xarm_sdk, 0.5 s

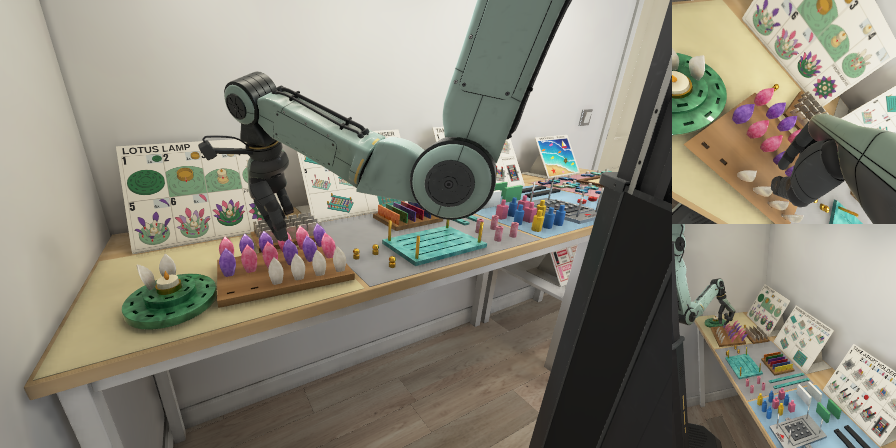R 472 -126 112, -38 15 -91, 54 -76 -35, 4, tips 20 40 148, 21 73 150, 8 52 89, -14 48 80. Base. Camera 208 425 357, 24 -90 -36, -97 -25 -2
arm.set_servo_cartesian([472.5, -126.0, 112.4, -158.9, 11.8, 39.9])
arm.set_gripper_position(28)
arm.move_thumb(19.7, 39.7, 148.5)
arm.move_index(21.0, 73.3, 150.1)
arm.move_middle(8.4, 51.9, 89.4)
arm.move_ring(-13.7, 48.1, 79.7)
base.move(0.0, 0.0, 0.0)

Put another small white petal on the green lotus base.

arm.set_servo_cartesian([409.2, -150.3, 86.4, -159.1, 12.3, 30.0])
arm.set_gripper_position(29)
arm.move_thumb(19.3, 38.9, 148.5)
arm.move_index(20.7, 73.8, 150.6)
arm.move_middle(8.4, 51.9, 89.5)
arm.move_ring(-13.7, 48.1, 79.8)
base.move(0.3, 0.0, 0.0)
